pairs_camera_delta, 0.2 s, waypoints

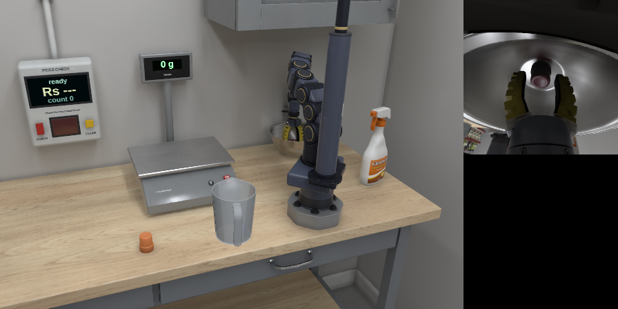R 245 -60 1759, -1 95 31, 94 -10 33, 46. Camera 721, 1 -91 -42

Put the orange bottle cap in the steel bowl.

position x=+0 y=-8 z=-6 rotation rx=+0.0 ry=-1.4 rz=-1.7 grip=-2
